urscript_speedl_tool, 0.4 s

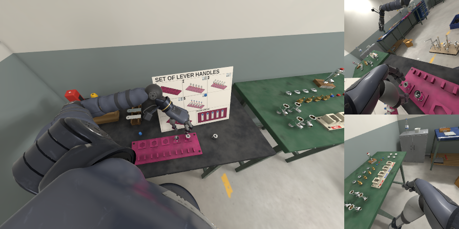R 827 331 38, -25 73 63, 97 17 18, 96, tips 15 -12 123, 21 106 124, 4 106 125, -13 107 122, -28 104 102. L 43 486 282, 13 99 -10, -93 16 33, 34, tips 15 -22 124, 24 -71 126, 6 -71 125, -10 -40 66, -21 -39 59. Base. Head 35 52. Camera 1459, 0 79 61, 100 0 0

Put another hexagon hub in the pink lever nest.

speedl(in_tool([0.000, 0.000, 0.000, 0.00, 0.00, 0.00]), a=5) # right
rq_move(0) # right
set_thumb([0.000, 0.000, 0.000]) # right
set_index([0.000, 0.000, 0.000]) # right
set_middle([0.000, 0.000, 0.000]) # right
set_ring([0.000, 0.000, 0.000]) # right
set_little([0.000, 0.000, 0.000]) # right
speedl(in_tool([0.009, -0.190, -0.018, -0.13, 0.08, 0.02]), a=5) # left
rq_move(165) # left
set_thumb([0.000, 0.000, 0.000]) # left
set_index([0.000, 0.000, 0.000]) # left
set_middle([0.000, 0.000, 0.000]) # left
set_ring([0.000, 0.000, 0.000]) # left
set_little([0.000, 0.000, 0.000]) # left
set_base([0.000, 0.000, 0.000])
set_head([0.00, 0.00])
